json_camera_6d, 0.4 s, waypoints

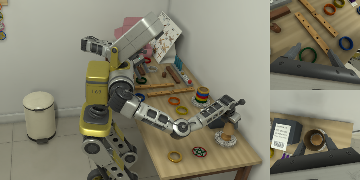R 513 181 1705, 31 58 75, 62 48 -63, 58. L 57 -107 2151, 45 88 17, -55 42 -72, 91. Base. Camera 1947, 8 -83 -55
{"right": {"position": [0.513, 0.181, 1.705], "rotation": [0.724, -0.658, 0.206, 0.615, 0.480, -0.626], "gripper": 0.058}, "left": {"position": [0.057, -0.107, 2.151], "rotation": [0.705, -0.236, -0.669, -0.547, 0.418, -0.725], "gripper": 0.091}, "base": [0.000, 0.000, 0.000]}

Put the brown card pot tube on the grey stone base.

{"right": {"position": [0.513, 0.181, 1.705], "rotation": [0.724, -0.658, 0.207, 0.615, 0.480, -0.626], "gripper": 0.055}, "left": {"position": [0.047, -0.105, 2.179], "rotation": [0.709, -0.250, -0.659, -0.528, 0.430, -0.732], "gripper": 0.091}, "base": [0.000, 0.000, 0.000]}
